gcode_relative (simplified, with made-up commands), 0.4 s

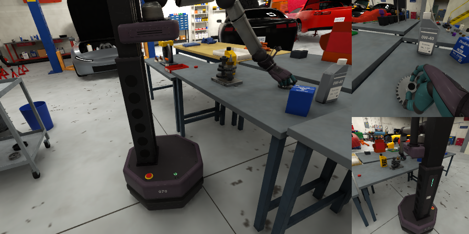R 757 6 683, 53 17 -83, 32 -95 0, 15, tips 16 25 107, 20 67 108, 6 44 64, -10 41 57, -21 40 52. Base. Camera 112 -984 1059, 0 88 -47, 100 -3 -7

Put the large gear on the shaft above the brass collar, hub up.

G91 G1 X-20.4 Y10.7 Z56.3 A-0.3 B0.0 C3.6 S0.4
M100 (thumb) 1.3 1.0 -1.2
M100 (middle) 0.0 1.0 -1.5
M100 (ring) -0.9 0.7 -0.3
M100 (little) -0.6 1.7 -1.6
